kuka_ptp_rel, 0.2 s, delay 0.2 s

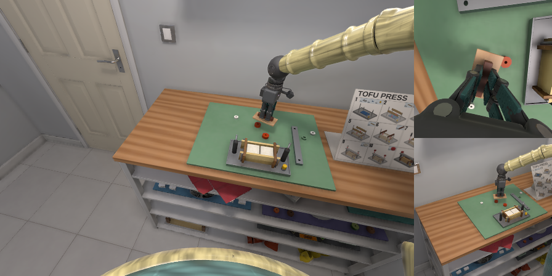R joints 125 25 29 86 -48 -55 -26, 855 -244 100, 1 0 -100, -84 55 -1, 14. Torso joints 648. Base. Camera 132 3 640, 71 3 -70, 5 -100 0

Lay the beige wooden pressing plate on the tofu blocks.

PTP_REL {A1 3.51, A2 1.33, A3 -0.06, A4 8.00, A5 -2.69, A6 1.30, A7 -0.65}
GRIP(0.0)
